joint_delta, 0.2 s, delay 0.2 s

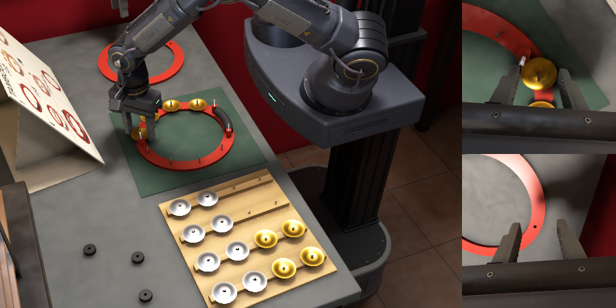R joints 20 26 -7 99 -21 47 -24, 430 -402 911, 0 0 -100, 21 -98 0, 44. L joints -22 61 -1 86 -26 44 89, 496 7 825, 0 1 -100, 72 -69 0, 48. Torso joints 528. Camera 681 1041 1766, -27 -66 -70, -93 37 0

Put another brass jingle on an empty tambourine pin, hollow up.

L498492502501502507499508
